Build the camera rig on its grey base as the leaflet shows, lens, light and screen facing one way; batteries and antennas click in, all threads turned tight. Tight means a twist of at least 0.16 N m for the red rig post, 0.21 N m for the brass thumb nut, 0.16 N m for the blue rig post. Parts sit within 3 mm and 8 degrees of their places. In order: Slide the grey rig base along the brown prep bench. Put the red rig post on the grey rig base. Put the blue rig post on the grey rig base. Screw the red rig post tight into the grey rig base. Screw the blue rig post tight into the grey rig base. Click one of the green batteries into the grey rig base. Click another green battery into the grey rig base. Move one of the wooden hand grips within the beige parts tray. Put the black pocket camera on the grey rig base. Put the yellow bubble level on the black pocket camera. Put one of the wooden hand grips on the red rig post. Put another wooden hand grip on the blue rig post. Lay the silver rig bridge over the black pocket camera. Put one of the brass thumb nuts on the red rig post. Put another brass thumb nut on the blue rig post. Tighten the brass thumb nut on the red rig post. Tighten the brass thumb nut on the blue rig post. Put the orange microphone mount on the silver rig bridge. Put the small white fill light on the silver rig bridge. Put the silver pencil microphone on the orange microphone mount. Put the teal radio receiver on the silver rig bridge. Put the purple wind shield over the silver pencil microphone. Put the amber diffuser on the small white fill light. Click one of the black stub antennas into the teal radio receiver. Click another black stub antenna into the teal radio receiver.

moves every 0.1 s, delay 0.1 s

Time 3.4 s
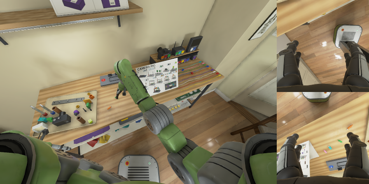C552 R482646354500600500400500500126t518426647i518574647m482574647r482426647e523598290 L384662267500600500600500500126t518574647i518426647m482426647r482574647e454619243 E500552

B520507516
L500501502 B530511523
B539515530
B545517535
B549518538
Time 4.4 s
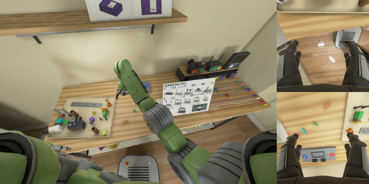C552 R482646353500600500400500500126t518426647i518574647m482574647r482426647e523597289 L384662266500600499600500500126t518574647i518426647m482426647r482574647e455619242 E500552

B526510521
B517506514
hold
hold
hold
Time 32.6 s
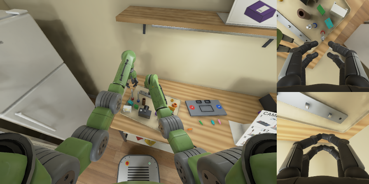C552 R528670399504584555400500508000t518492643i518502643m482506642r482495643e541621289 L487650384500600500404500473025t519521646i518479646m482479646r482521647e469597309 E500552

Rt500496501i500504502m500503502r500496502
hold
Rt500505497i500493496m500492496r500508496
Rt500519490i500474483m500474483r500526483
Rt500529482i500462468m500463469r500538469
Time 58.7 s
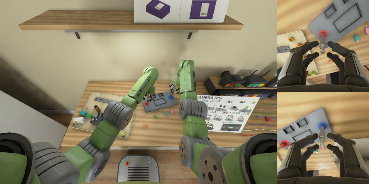C552 R579662377501600499599499489023t518481646i518519647m482519647r482481646e563602301 L520662360499600501591501459022t519519647i518481647m482481646r482519647e481596292 E500552

R498500499 L498501498i500505500
Rt500504500i500494500m500495500r500505500e500499502 Lt500495500i500505500m500504500r500495500e499506500
Rt500504500i500495500m500495500r500505500 Lt500495500i500505500m500504500r500495500
R499499498t500502499i500495498m500496499r500504499 Lt499500500i500501500m500504501
R499500498500501500500t500514494i500478489m500480491r500519491 L498499499500501500500t500497499i500505498m500503499r500496499
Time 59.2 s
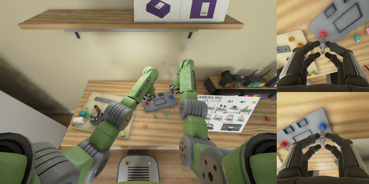C552 R579661377501600499599499488013t518485646i518513647m482511646r482489646e563602301 L520661360499600501591501459014t518515647i518485647m482487647r482512647e481597292 E500552

R496500500500519499500t500524487i500465478m500468480r500532480 L496500501500519500500t500484492i500524488m500520490r500479489
R493499501500541499500t500529483i500460472m500465475r500535475 L494500503500541500500t500473485i500537477m500533479r500466478
R492498502500552500500t500530482i500459471m500468476r500533476 L493499504500552499500t500471483i500541473m500533477r500466476
R492498504500555500500t500530481i500457469m500467475r500533475 L494498506500555499500t500471483i500541473m500531479
R493498505500555500500 L496498507501555500500t500470483i500542472m500532478r500469478
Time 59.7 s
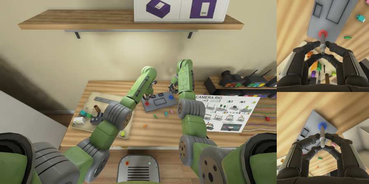C552 R576662378500600498567498426009t518487645i518512646m482505643r482495642e562604303 L517662362500600500541500409009t519512646i518487646m482494643r482504643e480599293 E500552

R495498506501555500500t501529482 L498498507501555500500t500470482
R497498507501555500500 L499498507500555499500i500541472m500531478
R498498507500555500500 L501498507500555499500t500471483i500541473m500531479
R500498507500555499500 L503498506500555500500
R502498507500555499500 L505498505500556500500
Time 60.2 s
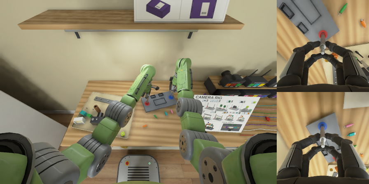C552 R576662382499600499459498409009t519488645i518512646m482505643r482495642e563607307 L518662367500600500434500425009t519512646i518487646m482495643r482504643e481602297 E500552

R504498506501555500500 L506498504500555499500t500472483i500540473m500530479r500470479
R505498505501555500500 L507498502500555499500
R506498504500555500500 L507498500501555499500
R507498503500555500500 L508498498500555500500
R508498501500555499500 L508498496500556500500
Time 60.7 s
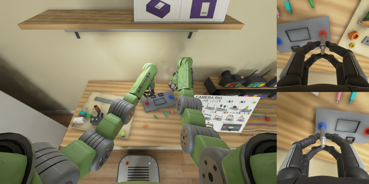C552 R578662385498600500402498479009t519488645i518512646m482505643r482495642e565608309 L522662368500600499400501509009t519512646i518487646m482494643r482504643e484603300 E500552

R508498499500555499500 L507498495500556500500
R508498497501554499500 L506498493500555500500
R507498496501555499500 L505498491500555500500
R506498494500555499500 L503498490500555500500
R505498493500555500500 L501499490500555500500
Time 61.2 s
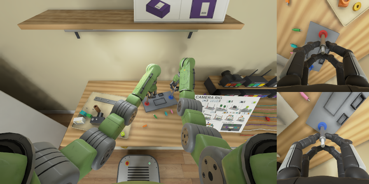C552 R583662383500600501441499581009t519487645i518512646m482505643r482495642e566612308 L525662365500600499468500595009t519512646i518487646m482494643r482504643e486606299 E500552

R504498492500555500500 L499499489500555500500
R503498491500555500500 L498498489500555500500
R501498490500556499500 L496499490500555501500
R499498490500556499500 L494499490500555501500
R497498491500555500500 L492498491500555500500
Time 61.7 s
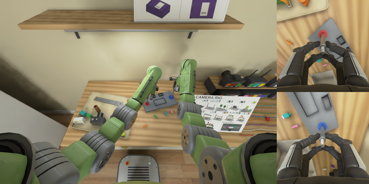C552 R583662379501600501531499595009t519487645i518512646m482505643r482495642e565617305 L525662361499600500558501581009t519512646i518487646m482494643r482504643e485612296 E500552

R496498492500553500500 L491498493500553500500
R496498494500536500500 L493498495500536501500
R498498497500515500500 L496498497500514501500
hold
Rt499529482i501458469
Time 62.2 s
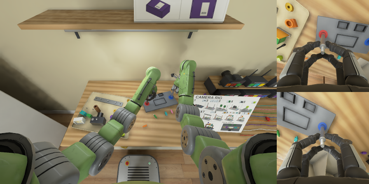C552 R582662378501600500575499566009t519487645i518512646m482505643r482495642e565619304 L523662360499600500592501540009t519512646i518487646m482494643r482504643e484615294 E500552

Rt499526486i501462475m500471480r500529480 Lt499475486i500536478m500527483r500473482
R500497498t500511495i501482492m500487493r500513493 Lt500489495i500517493m500512494r500488494
Rt501500500i500500501m500500501r500500501 Lt500501500i500500501m500500501r500500501
R500497498t501499500i500501500m500501500r500499500 Li500499500m500499500r500501500
Rt500499500i500502500m500501500r500499500 Lt500501500i500498500m500499500r500501500
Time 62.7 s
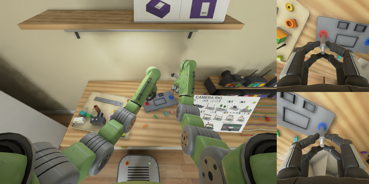C552 R582662378501600501575499566013t519484646i518514647m482507644r482493644e565619304 L523662360499600500592501540014t519515647i518486647m482492644r482506644e484615295 E500552

Rt500499499i500502499m500501499r500499499 Lt500501499i500498499m500499499r500501499
R499499498500498500500t500498499i500502499m500502499r500498499 L499498499500498500500t500503500i500496500m500496500r500504500
R500498501500481500500 L501498501500481500500t500504500i500496500m500493502r500509502
R502498504500459500500 L504498503500460500500m500492502r500510502
R503498506500448500500t500499500i500503500m500507502r500493502 L505499504500448500500m500493502r500509502
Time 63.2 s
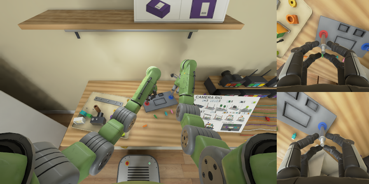C552 R583661379501600501552499586017t519482645i518516646m482509643r482491642e566617305 L524661361498600499575502566022t519519646i518482647m482486645r482513645e485613296 E500552

R502499506500445500500t500499501i500503501m500508503r500492503 L504499505501445500500m500495501
R500498506500445500500i500503501m500508503r500492503 L502499506501445500500r500503501
R498498506501445500500m500506502r500494502 L500498507500445500500t499500500m500498501r500502501
R496498506501445500500 L498498507500445499500
R494499506500445500500i500501500 L497499507500445500500
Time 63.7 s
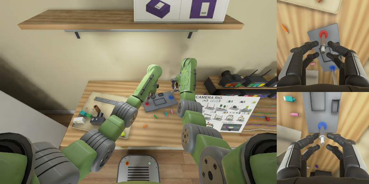C552 R583661383499600501443499582022t519481646i518519647m482518646r482482646e566613308 L525662365500600499470501596023t518520647i518481647m482481646r482519646e486606299 E500552

R493499505500445500500r500499501 L495499506500445500500
R492498503501445500500r500499501 L494499505501445500500e498495506
R491499501501445500500 L493500503500445500500
R491499500500445500500 L492498503500445500500
R491498498500445500500t499499501 L490499501500445500500
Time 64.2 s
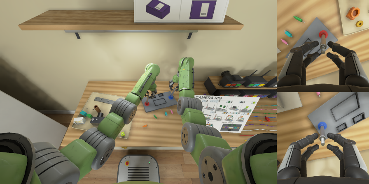C552 R580662385498600500400498502022t519481646i518519647m482519646r482481647e565609310 L523662368500600499405501532023t518520647i518481647m482481647r482519647e485602301 E500552

R491498496501445500500 L490499499500445500500
R491499495501445500500 L490499497500445500500
R492499494500445500500 L491499496500446500500
R494499492500445500500 L492499494500445500500
R495499491500446500500e499500499 L493499493500445500500e496503494
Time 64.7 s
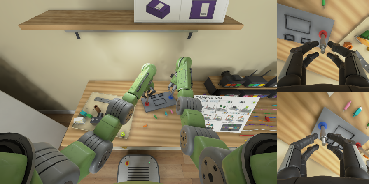C552 R576662383499600499457498410023t518480647i518519647m482519646r482481647e563608308 L518662367501600500432501427023t518520647i518481647m482481647r482519647e482599298 E500552

R497498490501445500500 L494499491500445500500
R498498490501445500500e499502496 L495499491500445500500e497501494
R500499490500445500500e499501499 L498499490500445500500e499503495
R501499491500445500500 L499500490500445500500
R504499491500445500500e500500498 L501500491500445500500e501501496
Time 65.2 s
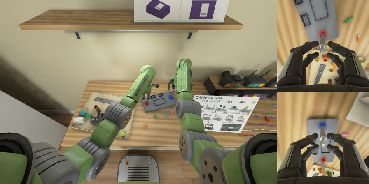C552 R576662379500600498557499418023t518480647i518519647m482519646r482481647e562609304 L517662363500600501530501404023t518520647i518481647m482481647r482519647e480601294 E500552

R505499492500445500500e501501500 L503499491499445500500e502501498
R506499494501445500500e501502500 L505499492500445500500e503502499
R506499496501446500500e501502499 L505499493500446500500e503499499
R504499496500463500500e501502500 L503500495500464500500e503498501
R501499498500486500500 L501499498500486500500
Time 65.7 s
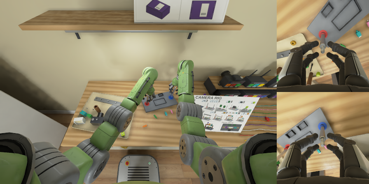C552 R579662377501600499599499486023t518480647i518519647m482519646r482481647e563611302 L519662360499600501590501457023t518520647i518481647m482481647r482519647e481602292 E500552

R499499499 L499499499
hold
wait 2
R499500498t500505500i500496500m500497501r500505500 L499500499t500496500i500505500m500504500r500496500
Rt500506500i500495500m500496501 L499501499t500495500m500505500r500495500
R499500499t500506500i500495500m500496500r500505500 Li500505500m500505500r500495500
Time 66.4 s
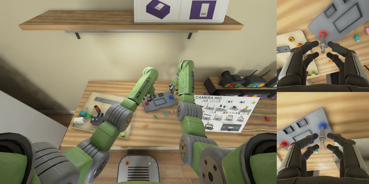C552 R579663376501600499599499488017t518484647i518517647m482517647r482483647e563611302 L519663360499600501591501459017t518517647i518484647m482483647r482517647e481601292 E500552

Rt500506500i500495500m500494500r500506500 Lt500495500i500505500m500505500r500495500
Rt500502500i500498500m500497500r500502500 Lt500495500i500502500m500504500r500495500
R499499499500503500500t500514494i500482492m500482492r500518492 L498499499500504500500t500493497i500510496m500509496r500491496
R496499500500523500500t500524486i500467480m500468480r500531480 L496499501500523500500t500481490i500528485m500525486r500475486
R493499501500544500500t500527484i500464477m500467478r500533478 L493500503500543500500t500472482i500541472m500536474r500464474
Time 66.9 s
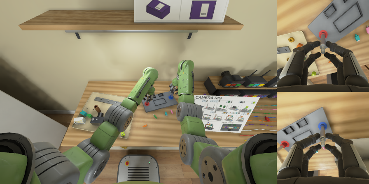C552 R578663377500600499597499474010t518487647i518513646m482506643r482495643e563612302 L519663360499600501584501446011t518513646i518487647m482494643r482506643e481602292 E500552

R492498502500553499500t501524486i500467480m500475484r500524484 L493499505500553500500t500473484i500539474m500530479r500470479
R493498504500555499500t501526486i500465479m500473484r500527484 L494498506500555499500t500472482i500541471m500532477r500468477
R494498505500555500500t501528484i500462476m500471481r500529481 L496498507500555499500t500471482i500543470m500533476r500467476
R496498506500555500500t500528484m500470480e500498506 L498498507501555500500i500543469e502507509
R497498506500555500500m500471480 L500498507501555500500
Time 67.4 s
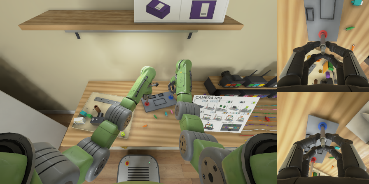C552 R575662380499600498527499404009t518488646i518513646m482505643r482495643e562612305 L517662364500600501497501400009t518512645i518487646m482495642r482505642e480605295 E500552

R499498507500555499500t500527485i500463477m500471481r500528481 L501498507500555499500
R501498507500556499500m500472482r500528482 L503498506500555499500
R502497506500555500500 L504498505500555500500
R503498505501555500500t500525486i500464478m500473483r500527483 L506498503500555500500
R505498504501555500500 L507498502500555499500
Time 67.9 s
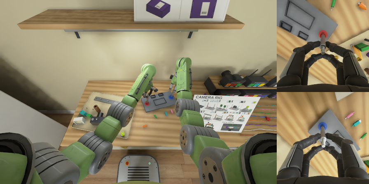C552 R576662384498600500430498428009t518488646i518513646m482505643r482495643e563612308 L519662368500600499412500453009t518512645i518487646m482495642r482505642e483605299 E500552

R506497503500555500500i500465479m500474483r500526483 L507498500500555499500
R506498502500555499500t500525487m500474484r500526484 L507498498501555500500
R507497500500555499500 L507498496501556500500
R507497498500555500500 L507498495500556500500
R507498497500555500500 L505498493500555500500
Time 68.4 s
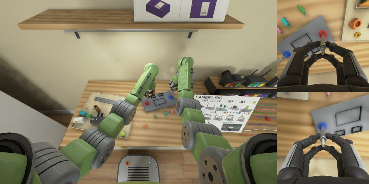C552 R580662385499600501401499514009t518488646i518513646m482505643r482495643e565612309 L523662368500600499410500544009t518512645i518487646m482495642r482505642e485607301 E500552

R507497495500555500500t500524487i500466481m500475485r500525485 L504498492500555500500
R505497494500555499500 L503498491500555500500
R504498493500555499500t500523488i500467482m500476486r500524486 L501498490500555500500
R503497492500555500500e501500499 L499498490500555500500e501510497
R502497491500555500500i500468482r500523486e501497498 L498498490500555500500e500511497
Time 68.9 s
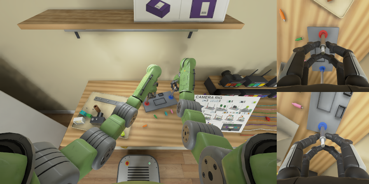C552 R583662382500600501463499593009t518487647i518513646m482505643r482495643e566615307 L526662364500600500493500600009t518512646i518488646m482495642r482505642e486612298 E500552

R500498491500556499500i500469482m500477486 L496498490500555500500e499509497
R498498490501556499500t501523488i500470483m500478487r500522487e499503498 L494498491500555500500e498508496
R496497491501555499500t501522489i500471484r500521488 L492498492500554501500e498508497
R496498492500551500500 L492498494500551501500
R497497495500532500500t500522489m500479488 L494497496500532500500
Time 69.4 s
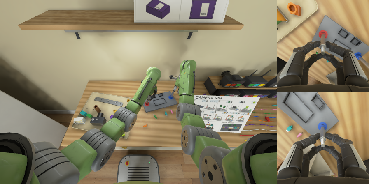C552 R582662378501600500568499573009t519487647i518513646m482505643r482495643e565618304 L523662360499600500587501549009t518512646i518488646m482495642r482505642e485617295 E500552

R498497497500512500500i500471484
Rr500520488
Rt500521489
Rt500516493i500478490m500484492r500515492 L498497498501500500500t500477487i500534479m500527483r500474483
Rt500506498i500492497m500494498r500506498 Lt500492497i500513495m500510496r500490496
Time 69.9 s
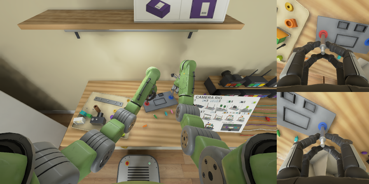C552 R582662377501600500575499566010t518487647i518513646m482505643r482495643e565619304 L523662360499600500592501540009t518513646i518488646m482495642r482505642e484618295 E500552

R500497498t500499500i500501500m500501500r500499500 Lt500501500i500499500m500500501r500500501
R500497498i500501500r500499500 L499497499t500501500m500499500r500501500
Rt500499499i500502499m500501499r500499499 Lt500501499i500498499m500499499r500501499
Rt500499499i500502499m500502499r500498499 Lt500501500i500498500m500499499r500501499
R499499499500496500500t500496499i500505499m500507500r500493500 L499499498500496500500t500503499i500497499m500498499r500502499
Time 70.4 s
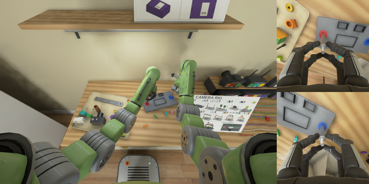C552 R583662378501600500575499566015t518484647i518515646m482508644r482493644e565618304 L523662360499600500592501540015t518516646i518485646m482493643r482507643e485618295 E500552

R501498502500477500500t500495500i500505501m500509502r500491502 L502499500500477500500i500498500r500502500
R502498504500456500500t500497500i500503501m500509503r500491503 L504499503500456500500t500502500i500498500m500496501r500504501
R502499505500447500500r500493502 L505498505500447500500i500498501m500493503r500507503
R501499506500445500500t500501500m500504501 L504498506500445500500m500492503r500508503
R499498507501445500500 L502499506500445500500t500501501m500493503r500507503
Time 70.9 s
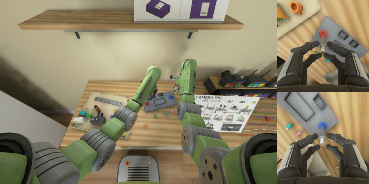C552 R584662381501600501509499600023t518480647i518519647m482518646r482482646e566615306 L525661362499600499538501592021t518518646i518482646m482486645r482514645e486613298 E500552

R498498507501445500500r500499501 L499499506500445500500i500499500r500505501
R496498506500445500500 L498499507500445500500m500497501r500503501
R494498505500445500500 L497499507500445500500r500502500
R493499504501445500500 L494499506501445500500
R492499503501445500500 L493498505501445500500m500499500r500501500e497497504
